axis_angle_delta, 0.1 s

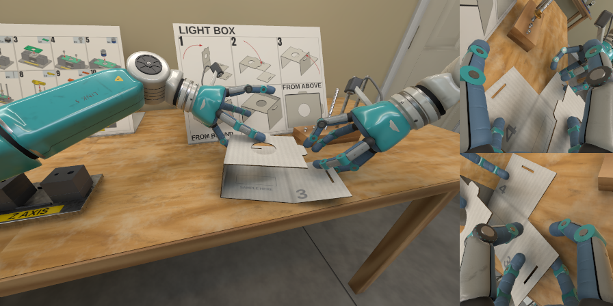R 447 -173 40, 23 67 -71, -27 -66 -71, 45, tips 0 -29 123, 29 0 123, 0 29 123, -29 0 123. L 515 -50 77, 4 -91 -41, 6 -41 91, 126, tips 0 73 123, 73 0 123, 0 -73 122, -72 0 123. Base. Head 0 32. Camera 166 0 218, 85 0 -53, -1 -100 0

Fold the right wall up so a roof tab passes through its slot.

right position: 0.1 0.1 1.4; rotation: 0.94 0.00 -0.34 5.9; thumb: 0.0 0.0 0.0; index: 0.0 0.0 0.0; middle: 0.0 0.0 0.0; ring: 0.0 0.0 0.0
left position: 0.0 0.1 -0.5; rotation: 0.00 -0.68 -0.74 0.7; thumb: 0.0 0.0 0.0; index: 0.0 0.0 0.0; middle: 0.0 -1.5 -0.6; ring: -0.2 0.0 0.0
base: 0.0 0.0 0.0
